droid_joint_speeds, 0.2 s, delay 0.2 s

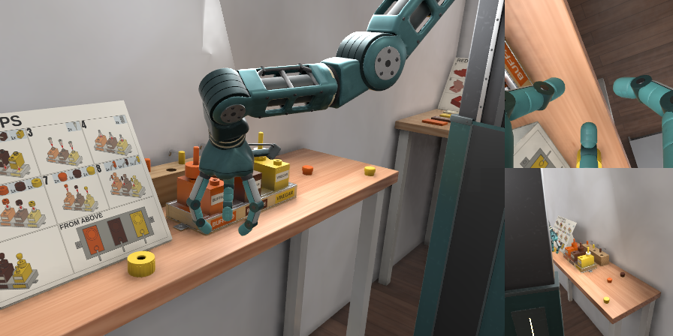R joints 3 34 52 -36 -104 -66, 520 -86 60, -1 0 -100, 50 86 0, 55, tips 0 -36 152, 31 18 152, -31 18 152. Torso joints 813. Base. Camera 854 586 397, -47 -83 -30, -87 48 4

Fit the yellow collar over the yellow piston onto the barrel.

[0.00, 0.01, -0.03, 0.00, 0.01, 0.01, 0.63, 0.000, 0.000, 0.000, 0.000, 0.000, 0.000, 0.000, 0.000, 0.000, 0.000, 0.180, 0.000, 0.00]
